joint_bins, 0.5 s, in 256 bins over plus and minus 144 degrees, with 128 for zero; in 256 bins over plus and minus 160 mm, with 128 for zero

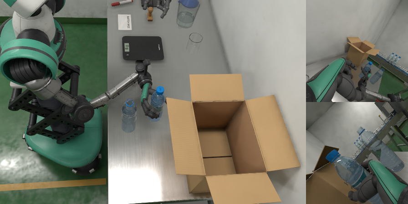R joints 31 10 -35 86 108 113 -17, 534 -287 118, 73 -68 -5, -68 -73 5, 61, tips 15 9 124, 21 85 125, 4 85 126, -12 85 121, -28 88 109. L joints 145 32 -148 82 -156 -58 -21, 507 55 346, -49 -69 -53, -82 58 0, 47, tips 15 -5 124, 15 -89 125, 6 -43 74, -10 -40 66, -21 -39 59. Torso joints 292. Camera 341 -859 1126, 13 51 -85, 99 -9 10

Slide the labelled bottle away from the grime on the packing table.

128 127 127 128 127 129 128 229 128 120 128 128 137 128 128 137 128 128 137 128 128 135 125 128 128 128 128 128 128 128 125 128 128 128 128 128 128 128 128 128 128 128 128 128 128 128 128
